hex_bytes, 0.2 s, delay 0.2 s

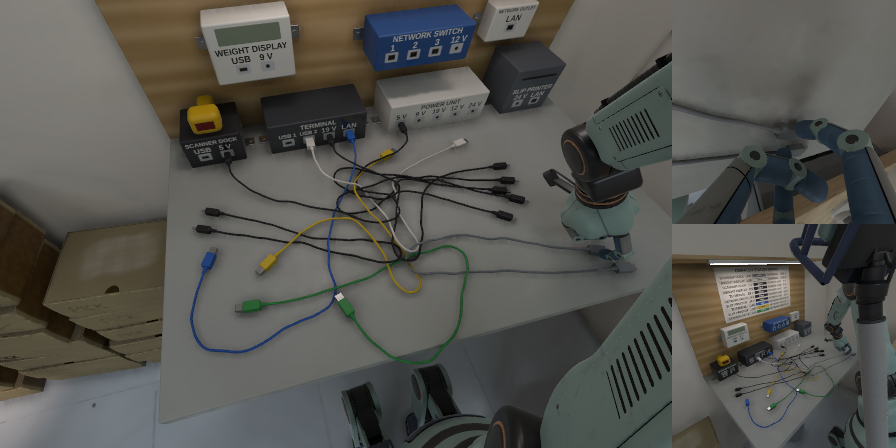R 456 497 293, 48 87 -5, 87 -49 -9, 31, tips 0 28 102, 19 11 146, -18 10 146. Base. Head -15 56. Camera 1371, 0 83 56, 100 0 0

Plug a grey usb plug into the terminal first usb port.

800800800800800800C79800800800800800800800800800800800800800800
